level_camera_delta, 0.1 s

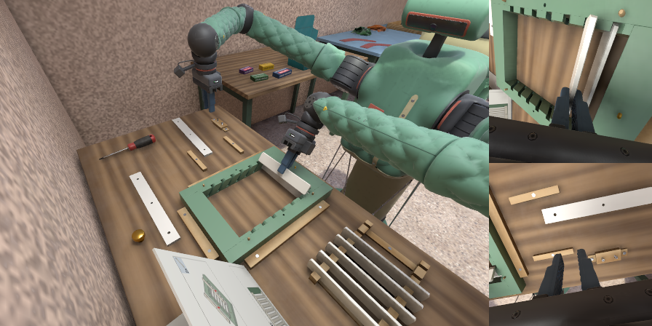R -113 374 712, 1 100 -1, -62 1 78, 22. L 133 468 498, -43 82 -38, 65 57 50, 6. Camera 532, 2 67 75, 100 -3 0

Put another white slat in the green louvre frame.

R500500501 L499504500500500500494
